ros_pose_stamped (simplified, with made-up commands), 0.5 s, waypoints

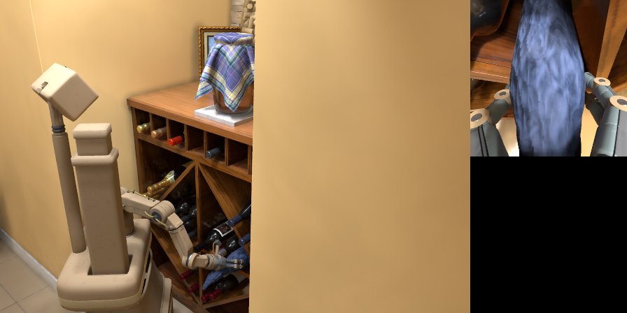R -32 -472 490, 44 -77 -46, -64 -63 45, 65, tips 0 -41 122, 10 41 123, -10 36 123. Camera -1456 -387 1603, 91 -5 -40, -6 -100 0
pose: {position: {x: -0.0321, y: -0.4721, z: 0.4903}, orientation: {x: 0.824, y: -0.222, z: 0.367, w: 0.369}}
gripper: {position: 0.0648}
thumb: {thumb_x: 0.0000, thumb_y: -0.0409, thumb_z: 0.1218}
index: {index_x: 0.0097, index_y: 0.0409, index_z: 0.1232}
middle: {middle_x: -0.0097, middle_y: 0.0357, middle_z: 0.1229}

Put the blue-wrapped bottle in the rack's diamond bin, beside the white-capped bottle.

pose: {position: {x: 0.0150, y: -0.5249, z: 0.4853}, orientation: {x: 0.817, y: -0.223, z: 0.374, w: 0.378}}
gripper: {position: 0.0498}
thumb: {thumb_x: 0.0000, thumb_y: 0.0004, thumb_z: 0.1092}
index: {index_x: 0.0097, index_y: 0.0067, index_z: 0.1159}
middle: {middle_x: -0.0097, middle_y: 0.0045, middle_z: 0.1149}
